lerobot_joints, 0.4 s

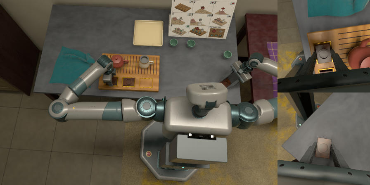R joints 77 72 -87 135 101 -73 -62, 359 -259 821, -21 35 -91, 85 53 1, 53. L joints 92 100 -94 139 -92 88 -49, 314 481 852, 0 0 -100, 100 3 0, 53. Torso joints 609. Base. Camera -226 232 2264, 32 4 -95, 8 -100 -2
{"right_j1.pos": 76.6, "right_j2.pos": 71.6, "right_j3.pos": -87.2, "right_j4.pos": 134.7, "right_j5.pos": 101.0, "right_j6.pos": -73.5, "right_j7.pos": -62.3, "right_grip.pos": 41, "left_j1.pos": 91.6, "left_j2.pos": 99.9, "left_j3.pos": -94.0, "left_j4.pos": 138.7, "left_j5.pos": -92.1, "left_j6.pos": 88.3, "left_j7.pos": -49.4, "left_grip.pos": 41, "t1.pos": 609.4, "forward.pos": 0.0, "left.pos": 0.0, "turn_left.pos": 0.0}

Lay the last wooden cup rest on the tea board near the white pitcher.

{"right_j1.pos": 78.9, "right_j2.pos": 64.3, "right_j3.pos": -85.4, "right_j4.pos": 136.5, "right_j5.pos": 100.8, "right_j6.pos": -73.4, "right_j7.pos": -49.7, "right_grip.pos": 31, "left_j1.pos": 92.3, "left_j2.pos": 99.9, "left_j3.pos": -92.6, "left_j4.pos": 138.7, "left_j5.pos": -90.5, "left_j6.pos": 89.9, "left_j7.pos": -49.5, "left_grip.pos": 54, "t1.pos": 609.3, "forward.pos": 0.1, "left.pos": -0.1, "turn_left.pos": 0.0}
